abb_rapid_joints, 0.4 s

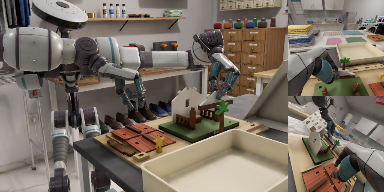R joints 142 25 -96 122 61 -47 60, 591 216 132, 13 22 -97, 53 80 26, 6, tips 21 39 154, 23 77 155, 9 54 93. L joints -20 81 72 119 80 -62 62, 642 510 150, 24 -44 -87, -88 -48 0, 0, tips 21 -48 153, 25 -70 155, 9 -55 79. Torso joints 290. Camera 1518 12 396, -94 24 -24, 26 97 -3
T_ROB_R: MoveAbsJ [142.2,24.7,-95.9,122.4,60.5,-46.8,59.7], vmax, fine, tool0;
T_ROB_R: g_MoveTo 6.4;
T_ROB_R: Set_thumb [21.5,38.9,153.7];
T_ROB_R: Set_index [23.5,77.3,154.7];
T_ROB_R: Set_middle [8.9,54.0,92.6];
T_ROB_L: MoveAbsJ [-19.6,81.3,71.6,118.8,80.1,-62.2,62.0], vmax, fine, tool0;
T_ROB_L: g_MoveTo 0.0;
T_ROB_L: Set_thumb [21.2,-47.5,152.7];
T_ROB_L: Set_index [25.0,-69.6,155.1];
T_ROB_L: Set_middle [8.7,-55.2,79.0];
Set_torso [289.9];

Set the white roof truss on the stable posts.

T_ROB_R: g_MoveTo 6.8;
T_ROB_R: Set_thumb [21.5,39.0,153.7];
T_ROB_R: Set_index [23.4,77.2,154.7];
T_ROB_R: Set_middle [8.8,54.1,92.0];
T_ROB_L: MoveAbsJ [-17.7,79.6,73.2,123.6,80.3,-66.4,64.6], vmax, fine, tool0;
T_ROB_L: Set_thumb [23.6,-63.8,146.8];
T_ROB_L: Set_index [27.6,-52.4,148.8];
T_ROB_L: Set_middle [8.7,-56.1,78.2];
